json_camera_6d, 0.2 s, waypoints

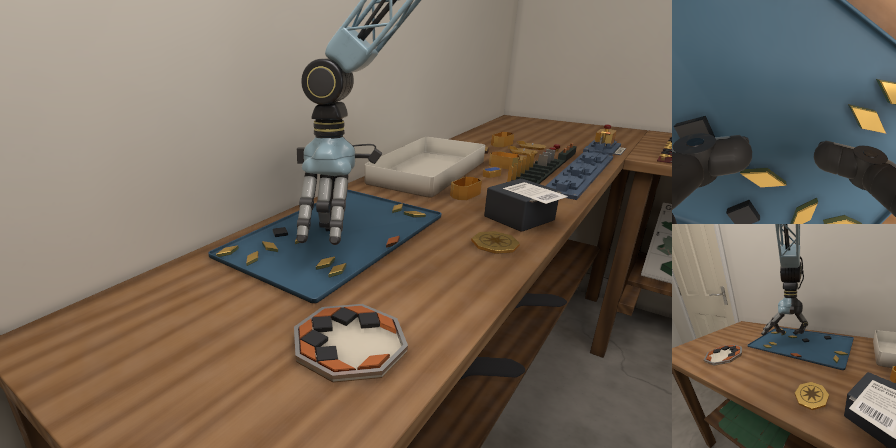R -11 -6 967, 1 94 33, -17 33 -93, 44, tips 0 -35 158, 30 125 157, 0 32 161, -30 125 157. Camera 445, -2 -91 -41
{"arm": {"position": [-0.011, -0.006, 0.967], "rotation": [0.986, 0.043, -0.161, -0.167, 0.331, -0.929], "gripper": 0.044, "thumb": [0.000, -0.035, 0.158], "index": [0.030, 0.125, 0.157], "middle": [0.000, 0.032, 0.161], "ring": [-0.030, 0.125, 0.157]}}

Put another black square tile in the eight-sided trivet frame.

{"arm": {"position": [-0.011, -0.019, 1.016], "rotation": [1.000, -0.024, 0.007, 0.014, 0.337, -0.941], "gripper": 0.044, "thumb": [0.000, -0.035, 0.158], "index": [0.030, 0.125, 0.157], "middle": [0.000, 0.032, 0.160], "ring": [-0.030, 0.125, 0.157]}}
